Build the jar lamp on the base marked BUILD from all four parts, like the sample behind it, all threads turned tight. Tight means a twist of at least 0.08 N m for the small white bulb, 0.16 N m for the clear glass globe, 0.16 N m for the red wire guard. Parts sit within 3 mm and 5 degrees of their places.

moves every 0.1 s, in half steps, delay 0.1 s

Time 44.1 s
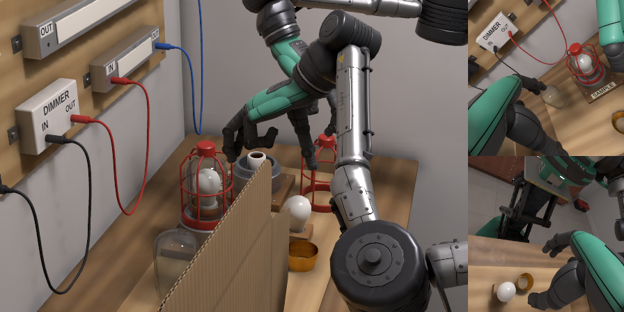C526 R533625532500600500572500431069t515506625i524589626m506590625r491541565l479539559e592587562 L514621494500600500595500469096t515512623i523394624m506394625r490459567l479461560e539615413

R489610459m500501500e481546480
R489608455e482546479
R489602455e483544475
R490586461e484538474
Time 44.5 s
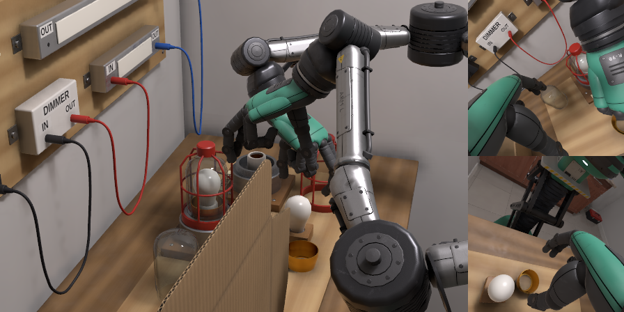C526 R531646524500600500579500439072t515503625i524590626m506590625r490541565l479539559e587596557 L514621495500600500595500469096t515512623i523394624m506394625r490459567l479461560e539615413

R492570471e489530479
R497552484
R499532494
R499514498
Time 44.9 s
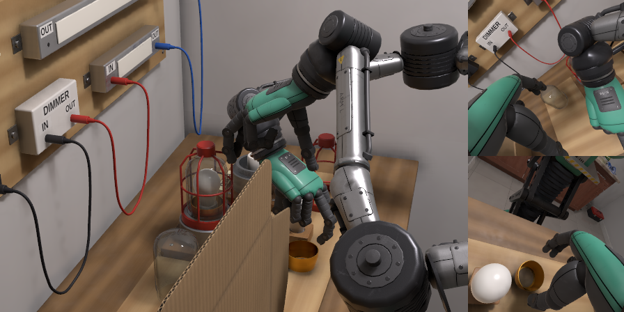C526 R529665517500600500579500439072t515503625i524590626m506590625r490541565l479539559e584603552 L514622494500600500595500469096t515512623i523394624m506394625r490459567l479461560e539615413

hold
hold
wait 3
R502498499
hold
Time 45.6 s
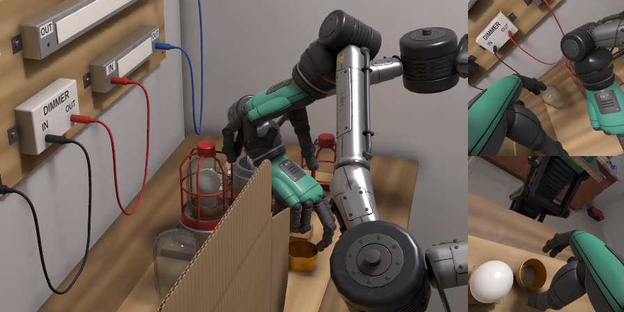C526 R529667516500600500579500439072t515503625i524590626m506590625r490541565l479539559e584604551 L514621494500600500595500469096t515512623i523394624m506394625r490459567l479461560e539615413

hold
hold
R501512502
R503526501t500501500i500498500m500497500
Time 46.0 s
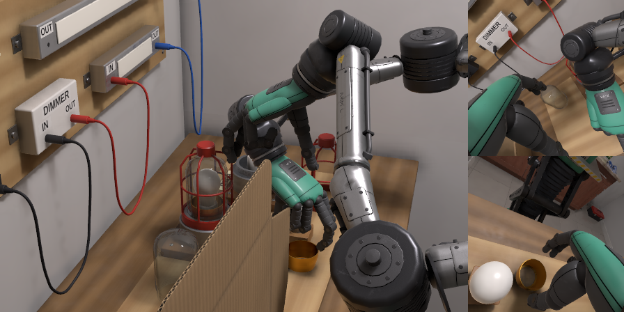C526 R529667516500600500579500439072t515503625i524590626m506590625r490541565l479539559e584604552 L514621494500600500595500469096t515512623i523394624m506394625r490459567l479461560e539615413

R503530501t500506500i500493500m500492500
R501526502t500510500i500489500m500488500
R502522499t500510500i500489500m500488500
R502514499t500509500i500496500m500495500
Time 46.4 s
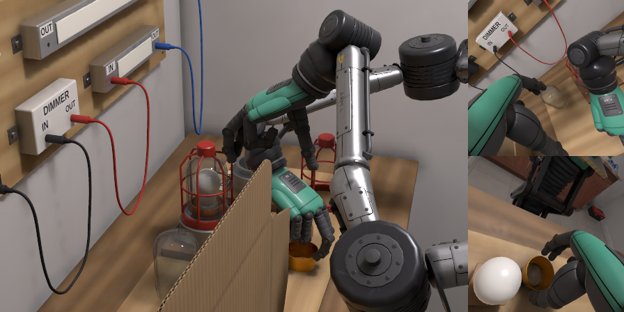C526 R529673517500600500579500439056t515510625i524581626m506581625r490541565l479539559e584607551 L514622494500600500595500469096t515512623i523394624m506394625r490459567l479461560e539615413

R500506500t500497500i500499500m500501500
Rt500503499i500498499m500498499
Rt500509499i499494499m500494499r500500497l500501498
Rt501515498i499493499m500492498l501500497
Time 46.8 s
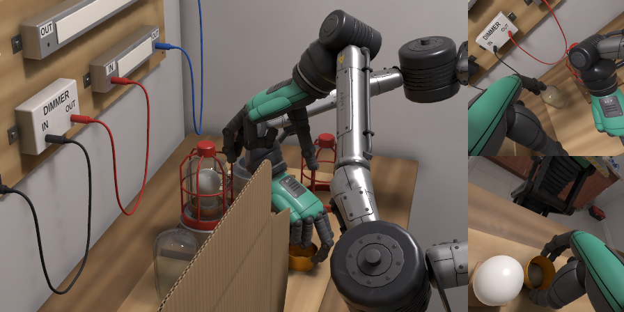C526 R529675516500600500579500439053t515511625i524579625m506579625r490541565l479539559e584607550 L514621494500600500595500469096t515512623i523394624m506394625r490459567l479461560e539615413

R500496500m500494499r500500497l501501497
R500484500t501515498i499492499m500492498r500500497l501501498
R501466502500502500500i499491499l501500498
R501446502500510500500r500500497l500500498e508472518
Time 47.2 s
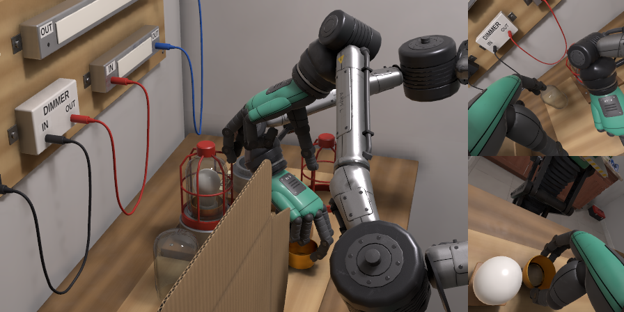C526 R529673517500600500579500439050t515512624i524578625m506577625r490541561l479540556e584607551 L514622494500600500595500469096t515512623i523394624m506394625r490459567l479461560e539615413

R500428504500520500500l500500498e514466527
R498410512500534500500r500501497l500500498e523462538
R496402521499546498500e532462543
R489402544497558499500r500501498l500501498e538464547
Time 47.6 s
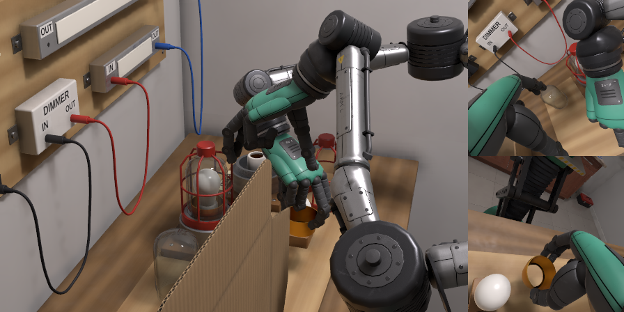C526 R529659518500600500569501427050t515512624i524578625m506577625r490541559l479540553e587600557 L514622494500600500595500469096t515512623i523394624m506394625r490459567l479461560e539615413

R481414567498566501500e544468546
R477440588500572500500e545478544
R473462605500574500500r500501499l500501499e543484538
R470486613500576500500e540494533
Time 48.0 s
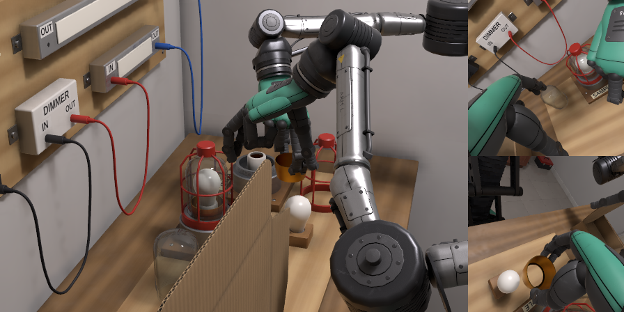C526 R524640534500600500520500402050t515512624i524578625m506577625r490541557l478541551e596593566 L514621494500600500595500469096t515512623i523394624m506394625r490459567l479461560e539615413

R467496615500576500500e537498525
R468510614500576500500e535502522
R469520611500576500500e529504518
R472528601501570502500
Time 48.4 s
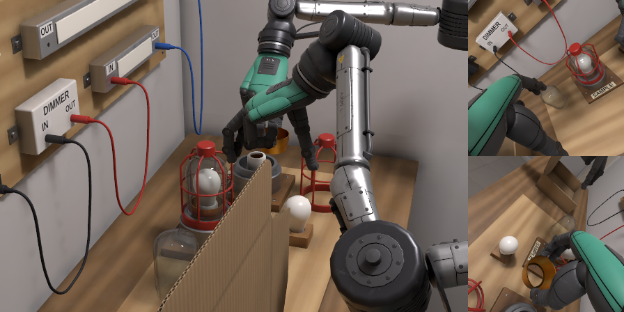C526 R518639556500600499470500405050t515512624i524578625m506577625r490542556l478542551e604593572 L514622495500600500595500469096t515512623i523394624m506394625r490459567l479461560e539615413

R477532588501562502500
R483536566503550501500
R487532545503538501500
R491528525502526499500
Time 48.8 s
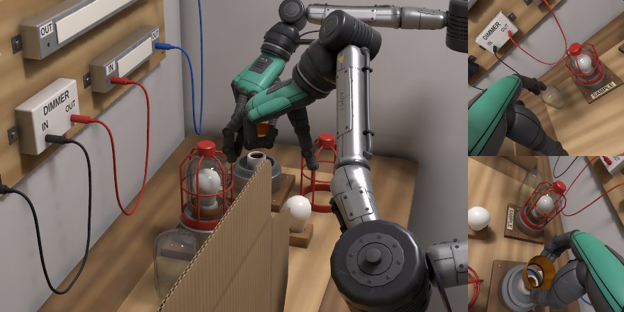C526 R513647577500600499427499432050t515512624i524578625m506577625r490542556l478542551e608595575 L514622495500600500595500469096t515512623i523394624m506394625r490459567l479461560e539615413

R496520511500516500500
R499510503
hold
R500500500503500501500
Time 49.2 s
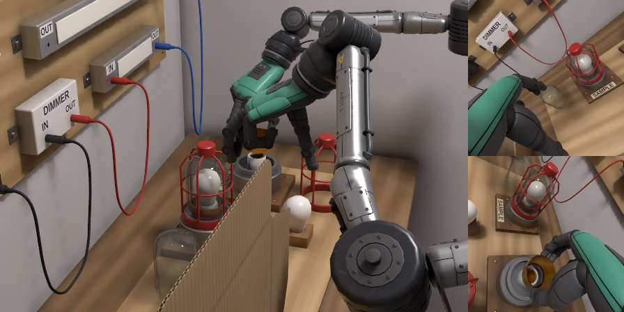C526 R512650579500600499420499440050t515512624i524578625m506577625r490542556l478542551e610596575 L514622494500600500595500469096t515512623i523394624m506394625r490459567l479461560e539615413

hold
hold
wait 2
R501508497497500499500
R498520496
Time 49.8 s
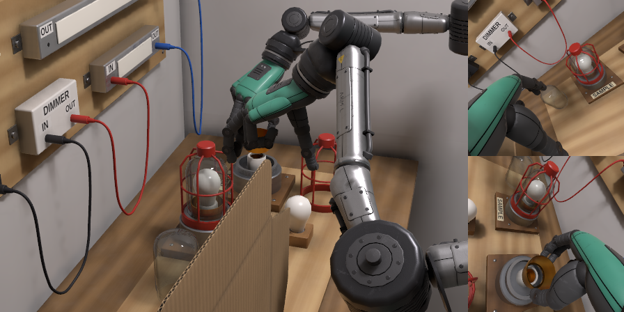C526 R512650580499600500420500440050t515512624i524578625m506577625r490542556l478542551e610596575 L514621494500600500595500469096t515512623i523394624m506394625r490459567l479461560e539615413

R498530496
R500534500
R500530500
R500524500
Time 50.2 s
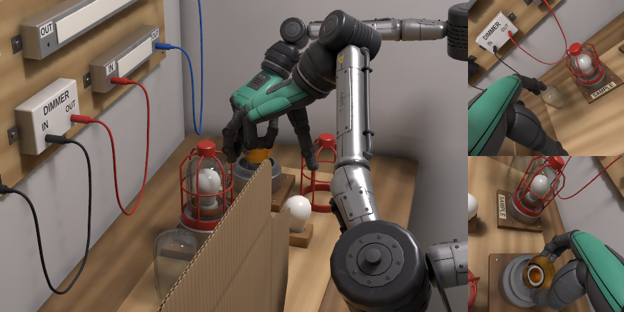C526 R512656579500600499420500440050t515512624i524578625m506577625r490542556l478542551e609599575 L514622494500600500595500469096t515512623i523394624m506394625r490459567l479461560e539615413

R500516500e497500499
R502512499t500512499i500494500m500494499r500501500
Rt500504500i500498500m500498500r500501500
R500500500t500499500i500501500m500501500r500499500
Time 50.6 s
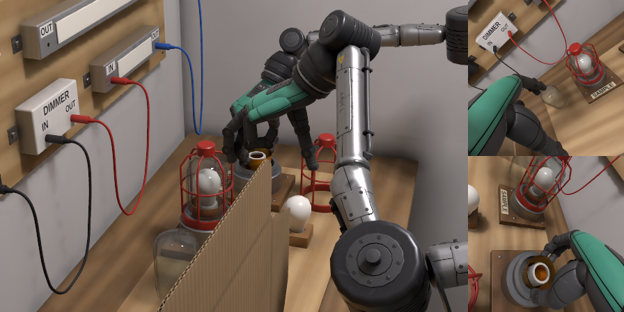C526 R512660579500600499420500440050t515512624i524578625m506577625r490542556l478542551e608600574 L514622494500600500595500469096t515512623i523394624m506394625r490459567l479461560e539615413

Rt500499500m500501500r500499500
Rt500498500i500502500m500502500
Rt500498500i500502500m500502500
Rt500495500i500506500m500507500r500500501l500499501
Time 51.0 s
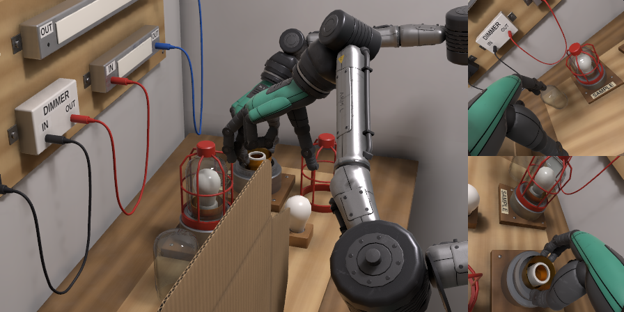C526 R512661579500600499420499440055t515510624i524579625m506579625r490542556l478542551e608600574 L514621494500600500595500469096t515512623i523394624m506394625r490459567l479461560e539615413

Rt500497500i500506500r500499502
Rt500499500r500499506l501498505
Rm500502500r500499505l501499504
Rt500501500
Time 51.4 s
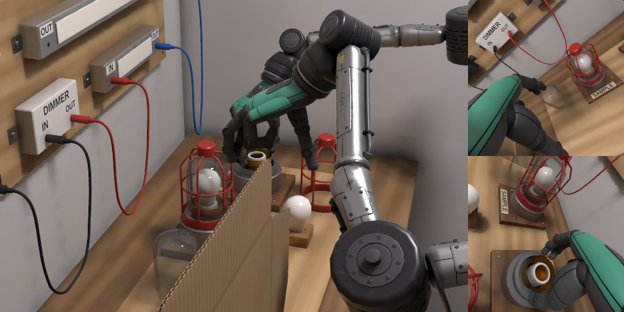C526 R512661579500600499420499440064t515506624i524586625m506585625r490541559l478540553e608600574 L514621494500600500595500469096t515512623i523394624m506394625r490459567l479461560e539615413

Rr500500502l500499504
Rr500500502
Rr500500502l501499503
Rr500500502
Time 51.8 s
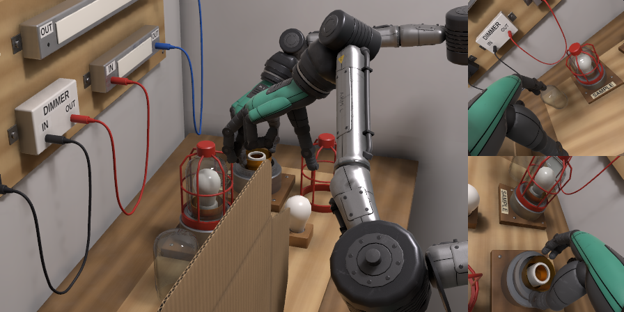C526 R512661579500600499420499440064t515507624i524586625m506586625r490541563l478539558e608600574 L514621494500600500595500469096t515512623i523394624m506394625r490459567l479461560e539615413

R500498500r500500502
R500486500501508497500
R500472496504516494500
R509462475505526491500
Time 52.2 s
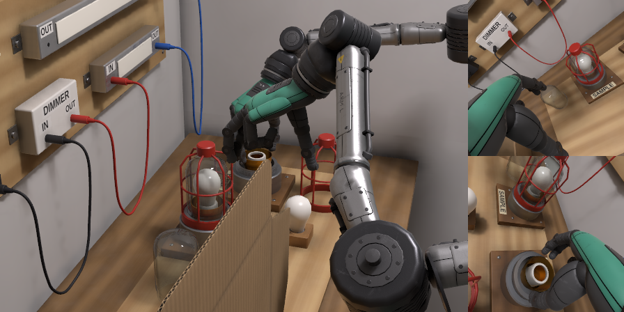C526 R512659579501600500418501443064t515507624i524586625m506586625r490541565l479538559e609599575 L514622495500600500595500469096t515512623i523394624m506394625r490459567l479461560e539615413

R518460451506534489500
R526466428507544486500
R532474412505552482500
R536484402504556479500e504458500
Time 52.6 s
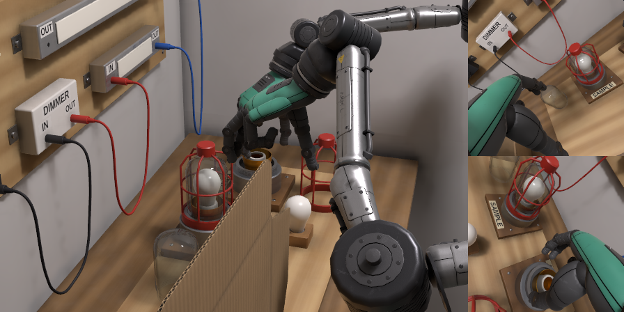C526 R516651567511599503406511469064t515507624i524586625m506586625r490541566l479538559e615592578 L514621495500600500595500469096t515512623i523394624m506394625r490459567l479461560e539615413

R536494397501558478500
R532500403499554478500
R529506416498548481500
R525510432498540486500
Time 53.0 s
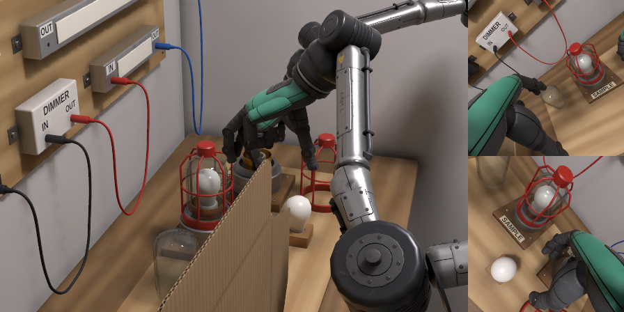C526 R524650546526596497404526508064t515507624i524586625m506586625r490541566l479538559e614585577 L514621494500600500595500469096t515512623i523394624m506394625r490459567l479461560e539615413

R518510451497530488500
R512512471497520493500
R506512484498512494500
R502508495
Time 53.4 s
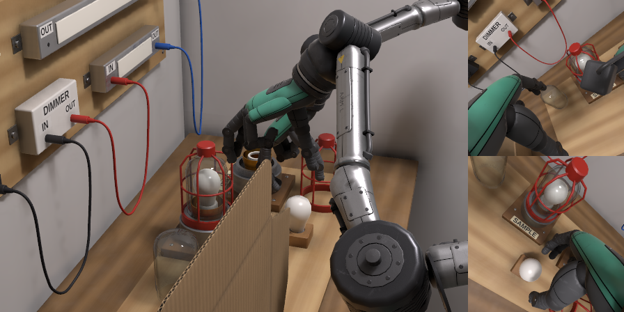C526 R528652537531594490409533526064t515507624i524586625m506586625r490541566l479538559e610584575 L514621494500600500595500469096t515512623i523394624m506394625r490459567l479461560e539615413

R499502498500502500500
hold
R500500500500500500500
R500502500
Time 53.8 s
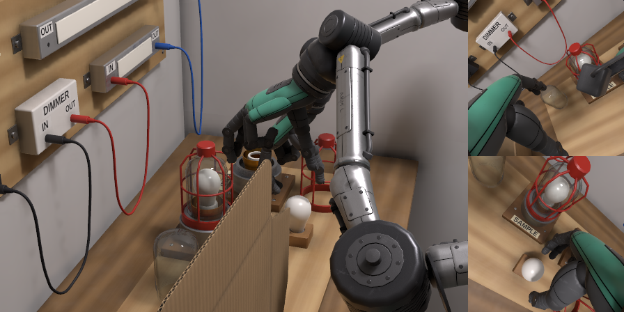C526 R528653536532594489410534529064t515507624i524586625m506586625r490541566l479538559e609584575 L514621494500600500595500469096t515512623i523394624m506394625r490459567l479461560e539615413

R500514500e500498500
R500528500e497502499
R501536502
R501538502t500503500i500497500m500497500
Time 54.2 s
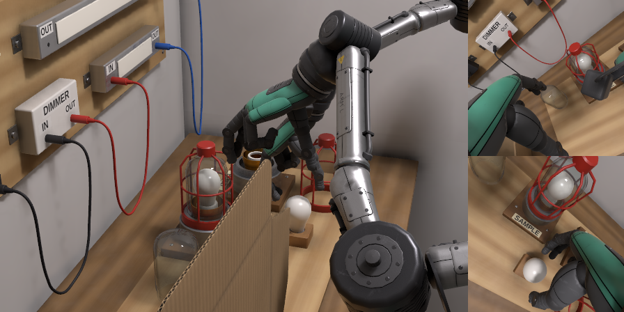C526 R528658536532594489410534528064t515507624i524586625m506586625r490541566l479538559e608584574 L514622494500600500595500469096t515512623i523394624m506394625r490459567l479461560e539615413

R502536499t500509500i500491500m500492500
R500530500t500512500i500488500m500488500
R500522500t500512500i500488500m500488500
R500514500t500501500i500499500m500499500l500501500
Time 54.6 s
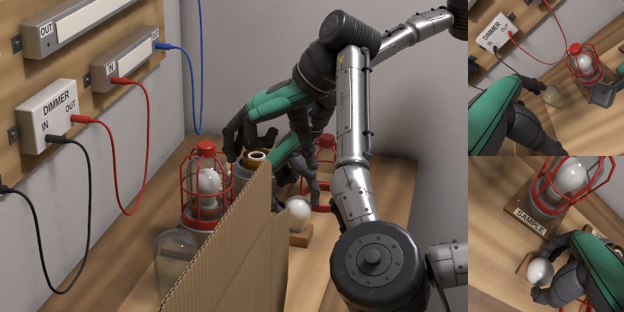C526 R528665536533594489410534528045t515517624i524576625m506576625r490541566l479538559e607587574 L514621494500600500595500469096t515512623i523394624m506394625r490459567l479461560e539615413

Rt501505499i499499499m500500499r500500499l500501499
Rt501512498i499497499m500498499r500500497l500500498
R500502500t501514498i499494499m500495499l501500497
Rt501512498i499493499m500495499r500500497
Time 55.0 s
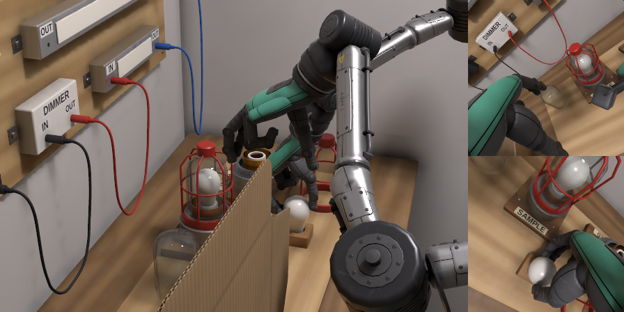C526 R528666536532594489410534528041t515519624i524575625m506575625r490541564l479539558e607588574 L514621494500600500595500469096t515512623i523394624m506394625r490459567l479461560e539615413

R500498500t501513498i499491499m500494499r500500497l501500497
R500484500
R499468503500498500500r499500497l500500498
R494452516500486500500t501514498i500492499l500500498
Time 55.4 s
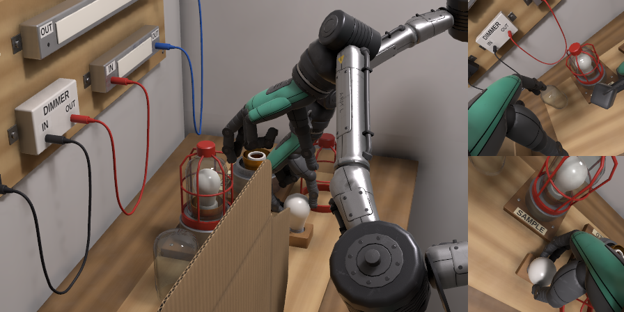C526 R528664536532594489410534528041t515518624i523574625m506574625r491540560l480539555e607588574 L514622495500600500595500469096t515512623i523394624m506394625r490459567l479461560e539615413

R486444534500470500500r500501497 L503498501
R476446560500450500500l500501498e508488503 L506500515500502500500
R466452582500434500500e502490499 L509502531
R463452590501422502500r499501499 L512504547501504502500
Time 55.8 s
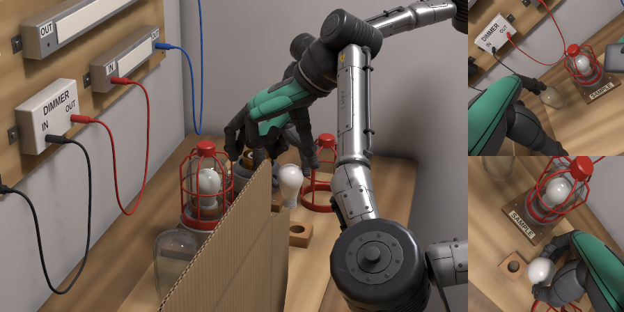C526 R524653546534594499406534502040t515519624i524574625m506574625r490541557l479540552e609585575 L515621497500600500595500469096t515512623i523394624m506394625r490459567l479461560e539615414

R465452587501414502500 L515510559501506502500e499478533
R467456584500410500500r499501499l500501499 L519524570501508502500e496464530
R468460583503410501500 L521542578501510502500e497460534
R473472575503420501500 L522562582503510501500e506480539
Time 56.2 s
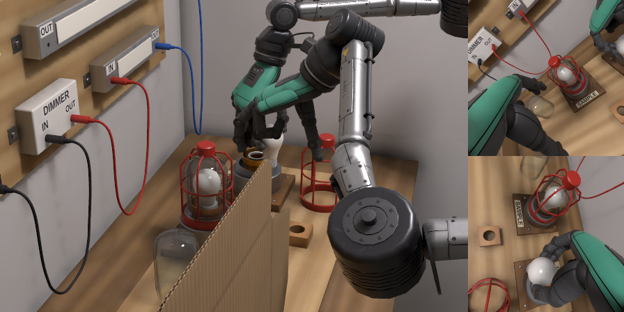C526 R516643566528594519423534445040t515519624i524574625m506574625r490542557l478541551e604586572 L518625511499600500593501464096t515512623i523394624m506394625r490459567l479461560e539610421

R479486561503436501500 L522576582503510501500e515508546
R485496541501456502500 L523584579503512501500
R493506525500472500500 L522588577503512503500
R497506512502484499500 L524584581503512503500e527506552
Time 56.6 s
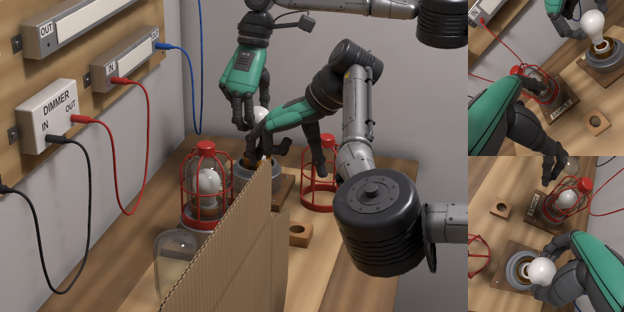C526 R512641578517594528452533419040t515519624i524574625m506574625r490542556l478541551e592588562 L523642528498600500590502456096t515512623i523394624m506394625r490459567l479461560e542610431

R500502504 L527582582502512504500e523476560
L522574577503512503500e529480562
L520568572503510501500
L516554558503508501500
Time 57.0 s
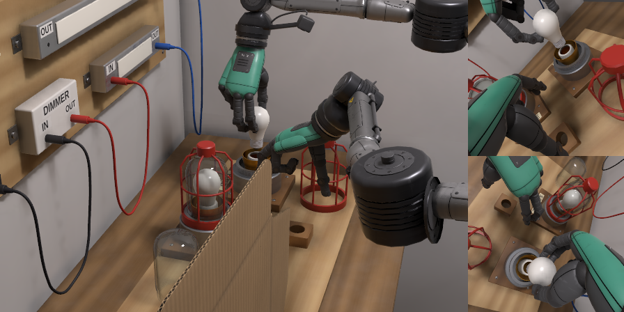C526 R512641579516594530457534417040t515519624i524574625m506574625r490542556l478541551e589588559 L527659545496600501586504448096t515512623i523394624m506394625r490459567l479461560e549609444

L512548543503506501500
L507536525503504501500
L505524511503504501500
L502512504
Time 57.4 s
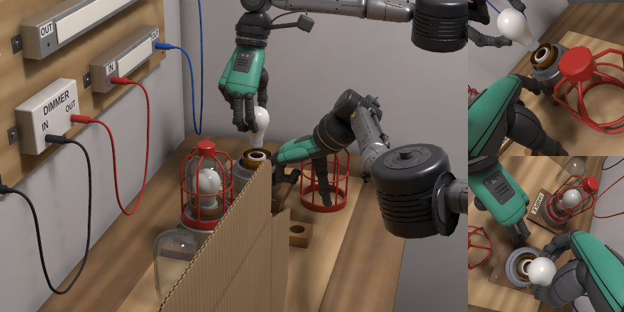C526 R512641579516594530456534417040t515519624i524574625m506574625r490542556l478541551e589588559 L530669554496600502583504445096t515512623i523394624m506394625r490459567l479461560e557612453

hold
hold
hold
hold
R503506497501498502500 L504510498
